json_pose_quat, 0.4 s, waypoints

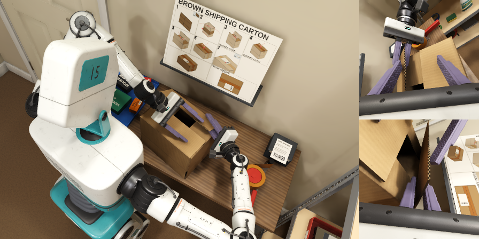R 494 -179 244, 47 85 -23, 48 -2 88, 17. L 393 -170 274, 27 -75 -61, -89 5 -46, 91. Base. Camera -166 -428 1293, 46 27 -84, 62 -78 9
{"right": {"position": [0.494, -0.179, 0.244], "rotation": [0.020, 0.359, 0.698, 0.619], "gripper": 0.017}, "left": {"position": [0.393, -0.170, 0.274], "rotation": [0.133, 0.546, -0.711, 0.424], "gripper": 0.091}, "base": [0.000, 0.000, 0.000]}

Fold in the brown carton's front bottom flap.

{"right": {"position": [0.459, -0.241, 0.259], "rotation": [-0.022, 0.330, 0.697, 0.637], "gripper": 0.018}, "left": {"position": [0.400, -0.165, 0.266], "rotation": [0.144, 0.580, -0.687, 0.414], "gripper": 0.090}}
